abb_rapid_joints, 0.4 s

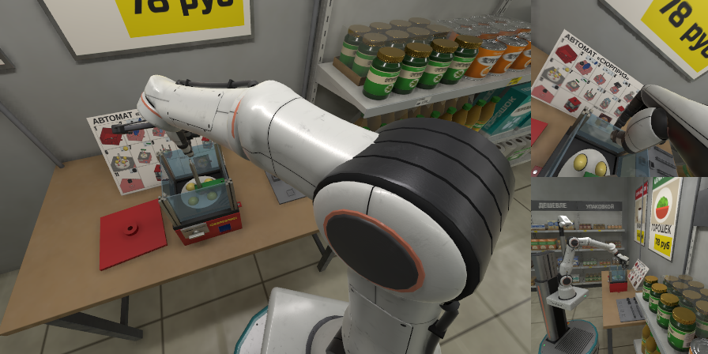R joints -56 12 97 -45 45 40, 479 506 239, 7 3 -100, 91 41 7, 0, tips 21 55 176, 23 75 178, 9 64 89, -14 60 79, -31 59 72. Torso joints 428. Base. Camera 16 173 722, 63 12 -77, 19 -98 0
MoveAbsJ [-55.7,11.9,97.3,-45.1,45.3,39.9], vmax, fine, tool0;
g_MoveTo 0.0;
Set_thumb [21.4,54.6,176.0];
Set_index [23.4,74.7,177.9];
Set_middle [9.4,63.8,89.3];
Set_ring [-14.3,60.3,79.4];
Set_little [-31.2,59.4,72.1];
Set_torso [428.2];
Set_base [0.0,0.0,0.0];

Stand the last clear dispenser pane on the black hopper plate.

MoveAbsJ [-55.7,11.6,97.0,-44.9,45.8,39.3], vmax, fine, tool0;
g_MoveTo 2.4;
Set_thumb [21.2,48.2,176.2];
Set_index [22.5,83.3,177.9];
Set_middle [9.4,64.2,93.4];
Set_ring [-14.1,57.8,82.6];
Set_little [-30.2,57.4,77.1];
Set_base [-0.1,0.0,0.0];
